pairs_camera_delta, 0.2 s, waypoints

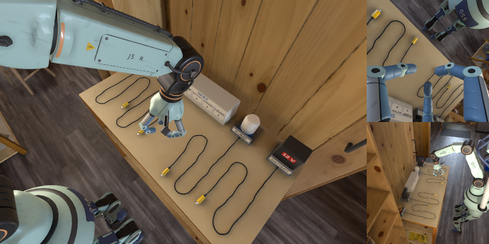R -73 24 583, -27 62 74, -83 -54 15, 38, tips 0 -33 135, 21 12 132, -21 12 132. Base. Camera 1553, 1 -53 -85

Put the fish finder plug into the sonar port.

position x=-18 y=-10 z=+40 rotation rx=-0.9 ry=-3.0 rz=-0.5 grip=-10 thumb thumb_x=+0 thumb_y=+10 thumb_z=-2 index index_x=-2 index_y=-2 index_z=+0 middle middle_x=+2 middle_y=-2 middle_z=+0 | base forward=+0 left=+0 turn_left=+0.0
